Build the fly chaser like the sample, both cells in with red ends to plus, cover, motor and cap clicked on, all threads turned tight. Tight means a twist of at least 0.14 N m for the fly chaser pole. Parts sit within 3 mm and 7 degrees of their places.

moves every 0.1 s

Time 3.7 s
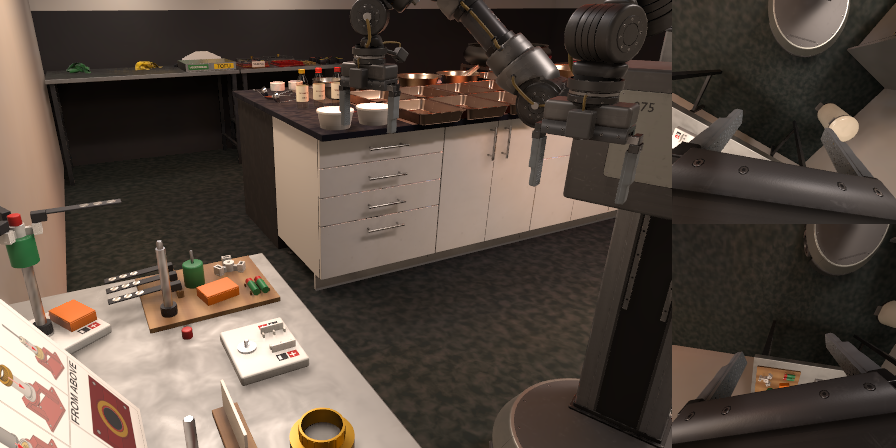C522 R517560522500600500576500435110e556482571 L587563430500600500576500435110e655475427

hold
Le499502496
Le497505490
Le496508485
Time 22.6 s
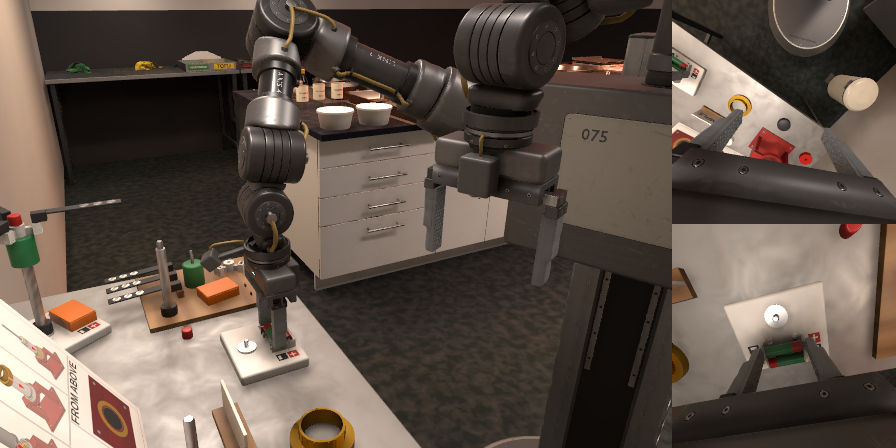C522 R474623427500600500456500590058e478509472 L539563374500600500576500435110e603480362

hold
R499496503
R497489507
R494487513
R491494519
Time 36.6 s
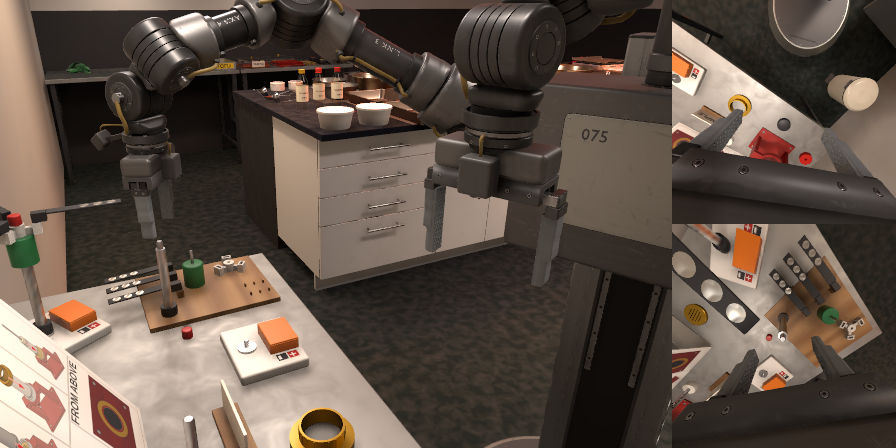C522 R425587452500600500506500600075e482501480 L539563374500600500576500435110e603480362

R499515501
R500508500
hold
hold
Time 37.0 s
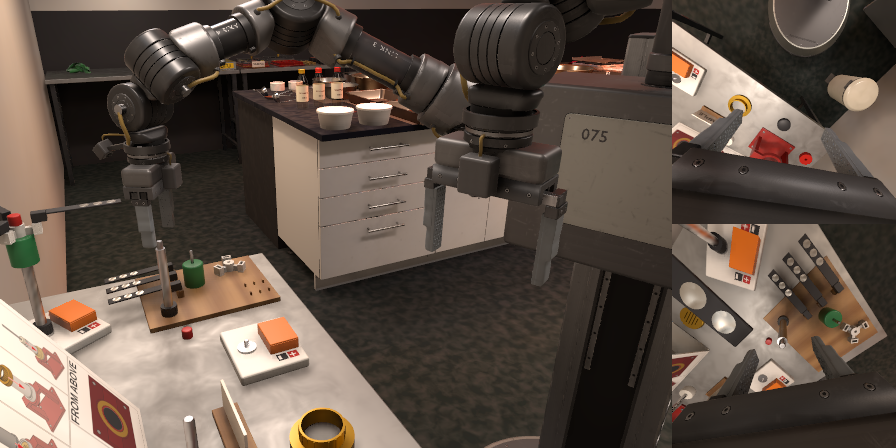C522 R425590452500600500507500600075e481503481 L539563374500600500576500435110e603480362

R501500499
hold
R501500500500500500460
R500508500500500500460
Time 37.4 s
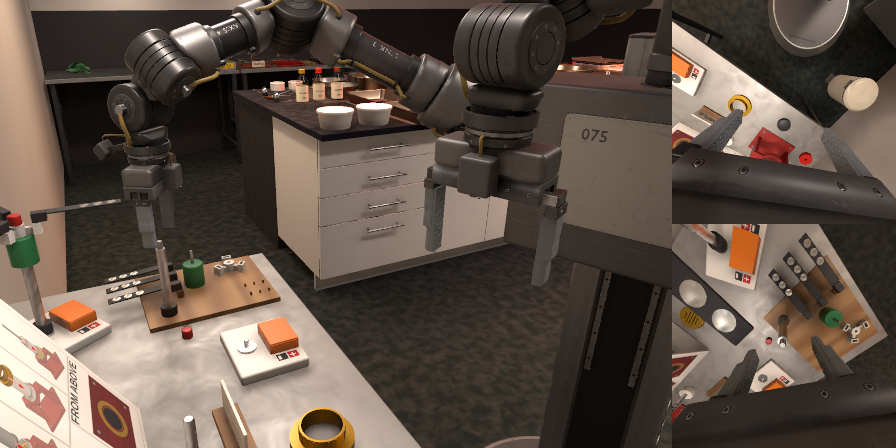C522 R425590452500600500507500600066e481503481 L539563374500600500576500435110e603480362

R499519499500500499460
R499528498500500499473
R499530499
R500526500
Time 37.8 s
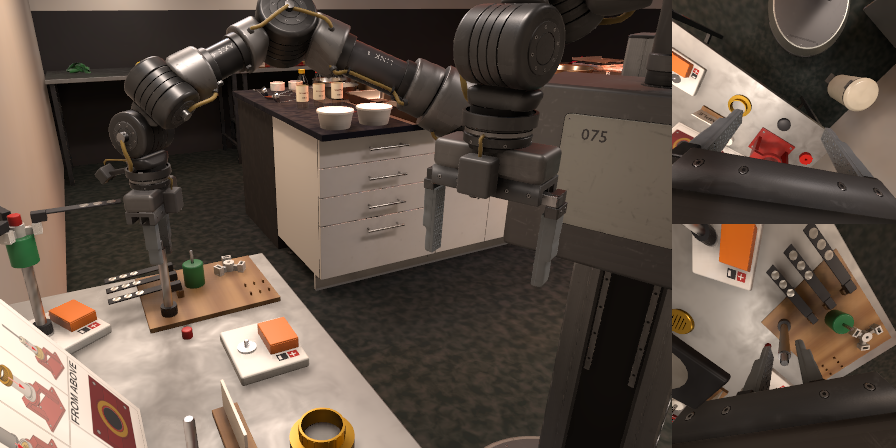C522 R425602451501600500507500600032e479508481 L538563374500600500576500435110e603480362

R501519500
R501511499
hold
hold
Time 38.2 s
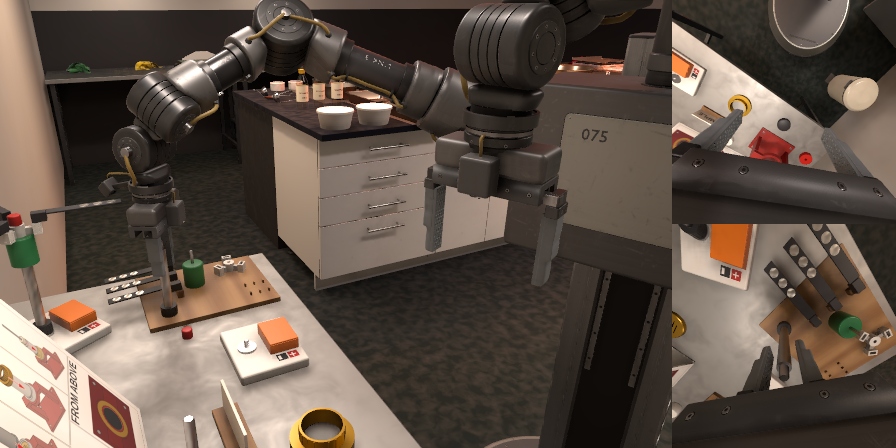C522 R425606451500600500507500600032e477511481 L539563374500600500576500435110e603480362

hold
hold
hold
R500500500500500500468
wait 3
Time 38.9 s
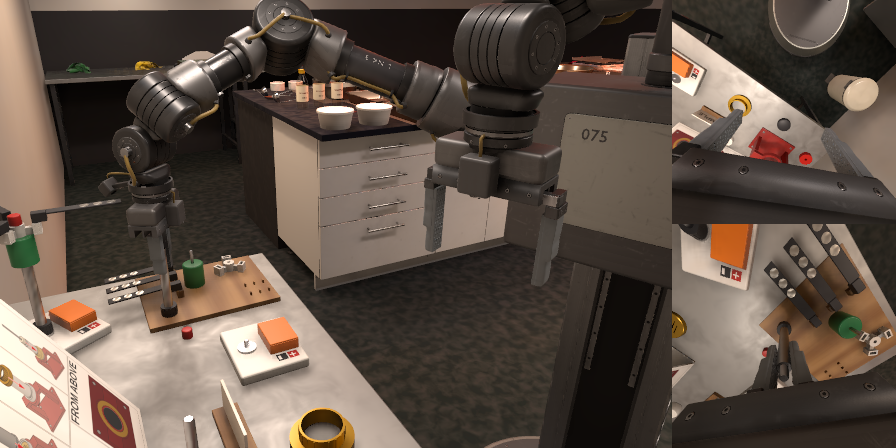C522 R425606451500600500507500600016e477512481 L539563374500600500576500435110e603480362

hold
hold
R500498500
R500494500
R500489500
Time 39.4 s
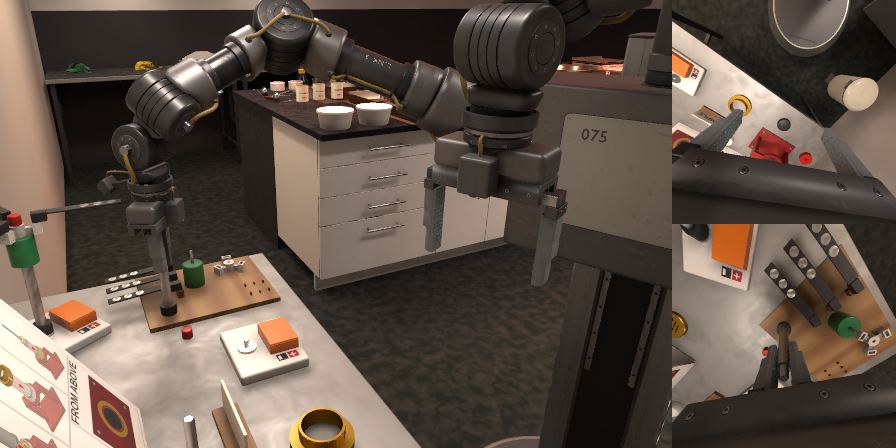C522 R425604451500600500507500600015e477511481 L538563374500600500576500435110e603480362

R501482500
R502475499501499500500e505490501
R506470496501496500500e507485500
R513469491500490500500e510479500
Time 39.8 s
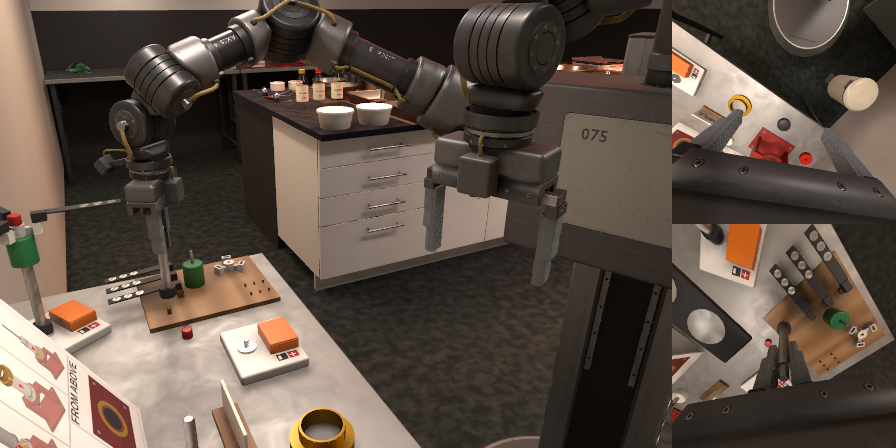C522 R426594450500600500503500600015e479507481 L538563374500600500576500435110e603480362

R527475481500480500500
R541481470500471500500
R550488464500463500500
R552494463500459500500e511483496
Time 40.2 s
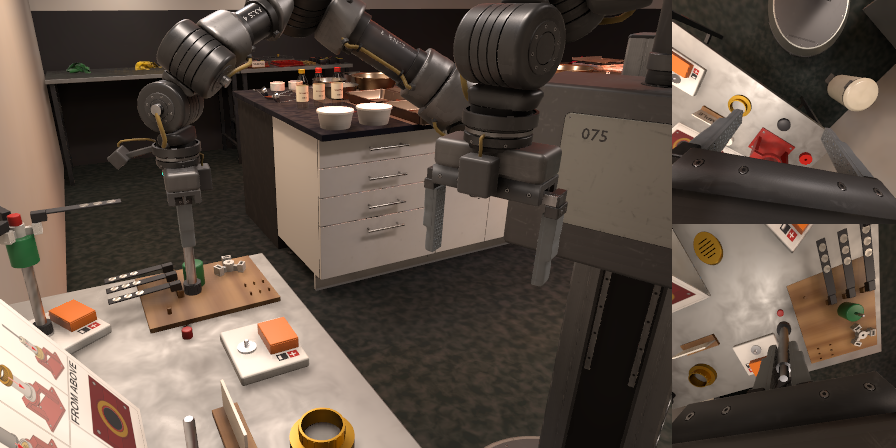C522 R440588440500600500466500594015e485496481 L539563374500600500576500435110e603480362

R552501463500459499500e505493495
R550506464500461499500e499502493
R541512471500470499500e496506491
R530518478500480499500
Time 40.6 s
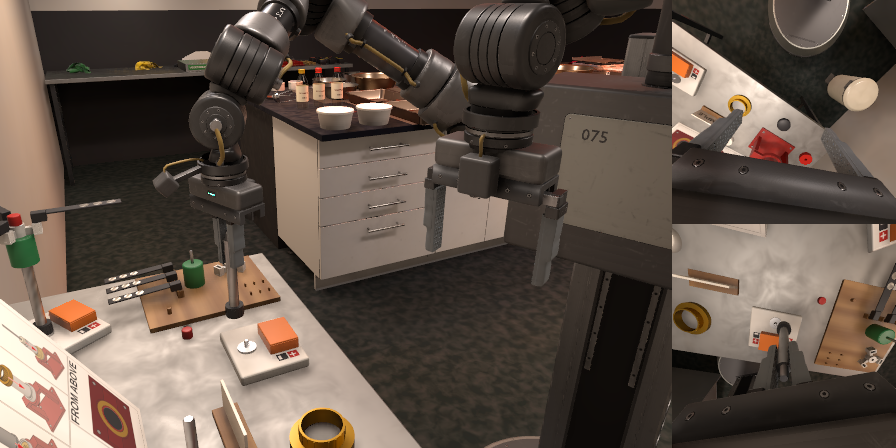C522 R462591425500600501421499561015e486495478 L539563374500600500576500435110e603481362

R516521488499490499500
R506519496499496500500
R501513500
R500506500
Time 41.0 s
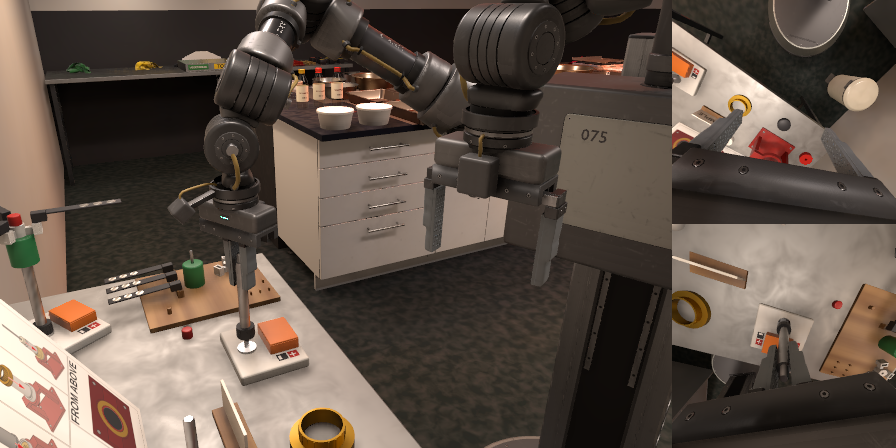C522 R464598423500600500417500556015e484498475 L538563374500600500576500435110e603481362

R500501500
R500500500
hold
hold
hold
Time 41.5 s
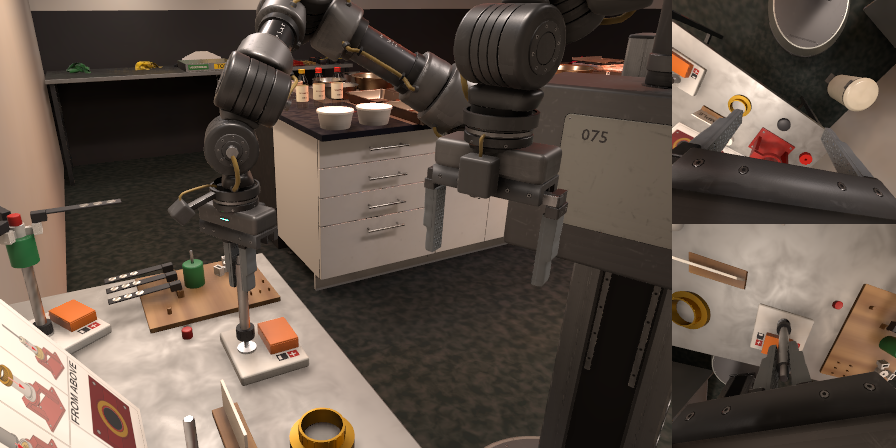C522 R464598423500600500417500556015e484499475 L539563374500600500576500435110e603481362

hold
R501501500
R500504500
R500505500
R500504500
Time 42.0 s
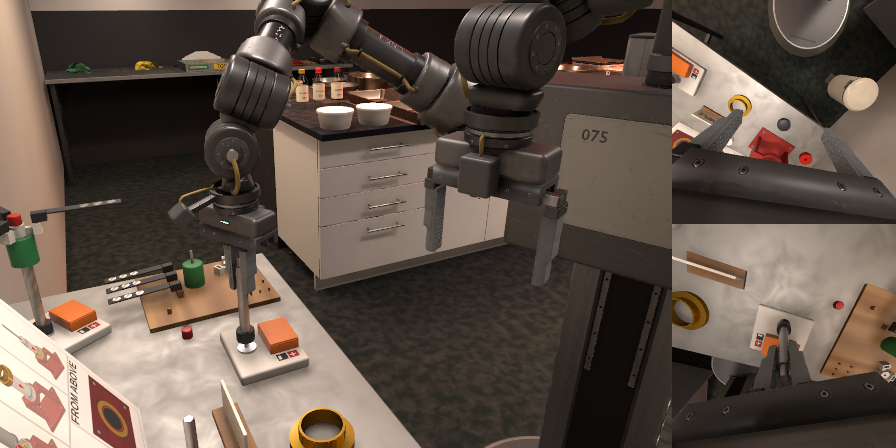C522 R464599423500600500417500556015e483499475 L539563374500600500576500435110e603481362

R501503500
R501503500
R500503500
R500503500
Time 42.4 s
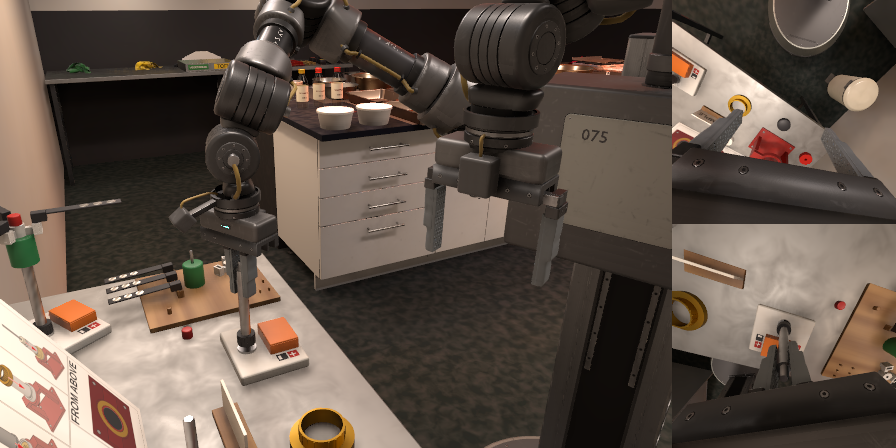C522 R464601423500600500417500556015e483500475 L539563374500600500576500435110e603481362

R500502500
hold
R500500500500500500500
hold
hold
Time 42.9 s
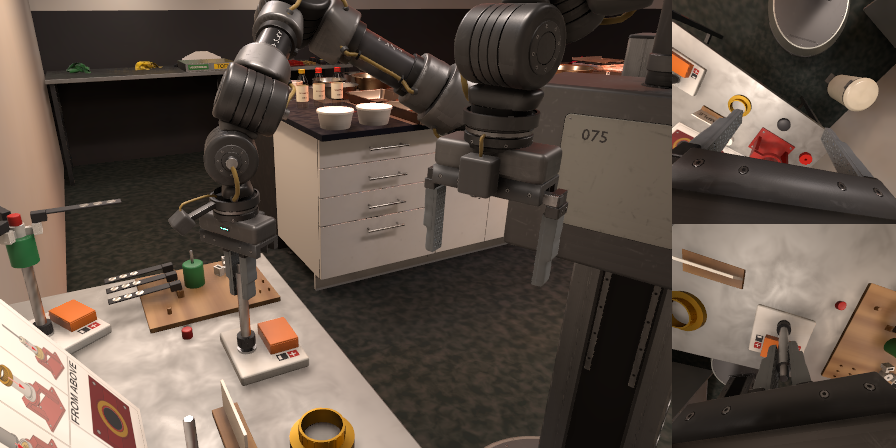C522 R464601423500600500417500556015e482501474 L539563374500600500576500435110e603481362

R500500500500523500500
R501500500500546500500
R501500500500559500500
R500500500500559500500
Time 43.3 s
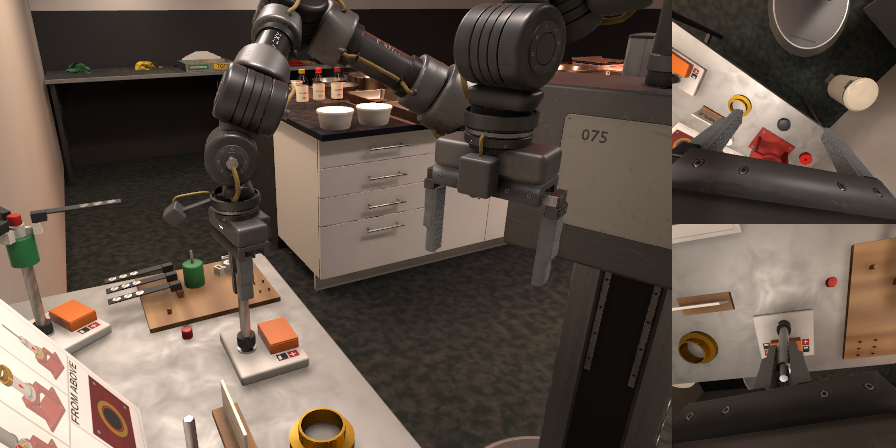C522 R464601423500600500456500590015e482502475 L539563374500600500576500435110e603481362

R500500500500559500500e494510505
R500500500500558500500
R500500500500558500500
R500500500500559500500
